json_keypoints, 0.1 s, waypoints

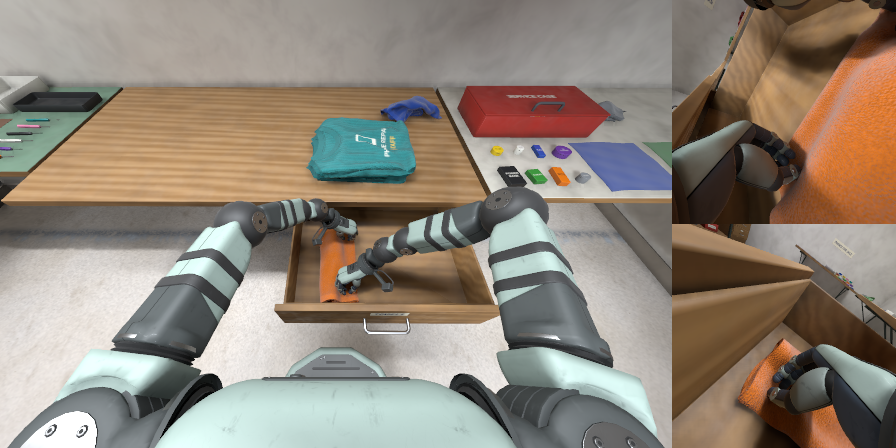R 363 -37 659, -26 1 -97, 0 100 1, 6, tips 13 31 104, 18 50 105, 3 49 104, -10 48 100. L 560 -38 656, 13 0 -99, 1 100 0, 8, tips 12 -30 104, 17 -49 105, 3 -50 105, -10 -51 102. Base. Head 0 55. Camera 126 -1 1370, 57 0 -82, 0 -100 0
{"right": {"points": [394.4, -38.1, 774.6, 363.4, -49.8, 658.6, 363.5, -23.9, 658.8], "thumb": [13.1, 30.6, 103.8], "index": [17.6, 49.7, 104.8], "middle": [3.5, 48.5, 104.1], "ring": [-10.1, 48.4, 100.5]}, "left": {"points": [544.5, -38.1, 775.2, 560.3, -24.3, 656.2, 560.0, -52.0, 656.2], "thumb": [12.2, -29.5, 104.1], "index": [17.4, -49.2, 104.8], "middle": [3.3, -50.5, 105.1], "ring": [-10.2, -51.2, 102.2]}, "base": [0.0, 0.0, 0.000], "head": [0.000, 0.960]}

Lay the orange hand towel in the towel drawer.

{"right": {"points": [394.7, -38.7, 769.6, 362.9, -56.0, 653.8, 363.0, -20.5, 653.9], "thumb": [12.1, 24.8, 105.2], "index": [17.6, 50.6, 104.7], "middle": [3.5, 53.0, 106.1], "ring": [-10.6, 53.9, 103.0]}, "left": {"points": [545.0, -37.5, 774.4, 560.6, -21.5, 655.5, 560.3, -53.5, 655.4], "thumb": [13.2, -26.5, 105.1], "index": [17.4, -52.1, 105.8], "middle": [3.3, -50.7, 105.3], "ring": [-10.3, -51.1, 102.3]}, "base": [-0.1, 0.1, 0.000], "head": [0.000, 0.957]}
